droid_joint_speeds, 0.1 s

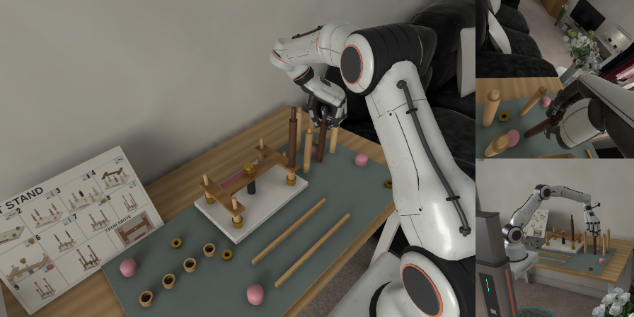R joints 26 43 70 -65 100 90, 575 -394 189, 0 0 -100, -73 -68 0, 15, tips 22 47 176, 34 83 178, 9 84 178, -14 57 91, -30 56 82. Torso joints 495. Base. Camera 84 351 781, 62 -45 -65, -65 -76 -9

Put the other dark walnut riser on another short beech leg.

[0.00, -0.07, -0.05, -0.05, 0.14, -0.13, 1.00, 0.000, 0.000, 0.000, 0.000, 0.000, 0.000, 0.003, -0.022, -0.006, 0.001, -0.001, -0.025, 0.003, 0.001, -0.017, 0.000, 0.000, 0.000, 0.00]
